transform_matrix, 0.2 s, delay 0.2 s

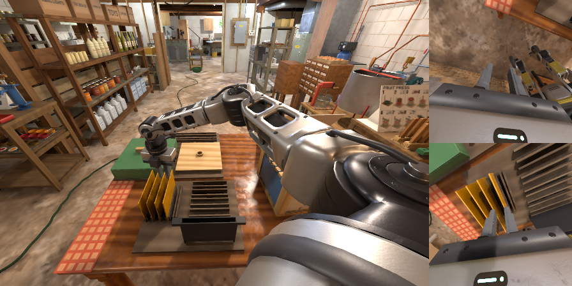R 539 -234 187, -1 0 -100, -83 -56 1, 18. L 410 190 329, 0 0 -100, -63 -77 0, 34. Base. Head -46 36. Camera 101 -63 643, 57 -58 -58, -72 -70 0
right matrix: 0.564 -0.825 -0.006 0.539 -0.825 -0.564 -0.002 -0.234 -0.002 0.006 -1.000 0.187; gripper: 0.018
left matrix: 0.773 -0.634 0.001 0.410 -0.634 -0.773 -0.002 0.190 0.002 0.000 -1.000 0.329; gripper: 0.034
base: 0.000 0.000 0.000
head: -0.800 0.620

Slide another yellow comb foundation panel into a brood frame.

right matrix: 0.696 -0.718 0.004 0.576 -0.718 -0.696 -0.001 -0.168 0.003 -0.002 -1.000 0.183
left matrix: 0.773 -0.634 0.001 0.410 -0.634 -0.773 -0.002 0.191 0.002 0.001 -1.000 0.329
